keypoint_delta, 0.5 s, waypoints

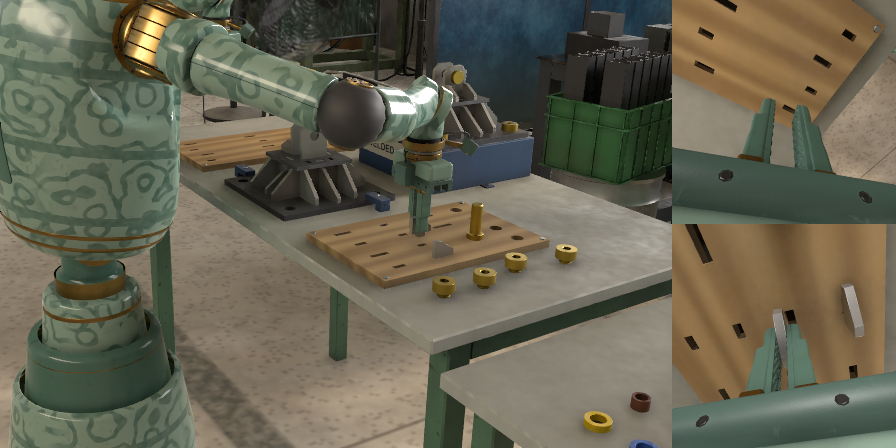R 154 505 1359, 0 100 0, 50 0 -86, 7. L -267 391 1950, -1 100 1, -66 0 -75, 18. Base. Camera 1376, 1 35 94, 100 -2 0

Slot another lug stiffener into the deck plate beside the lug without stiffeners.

R447470602515501493488500499 L500500500 B500500500
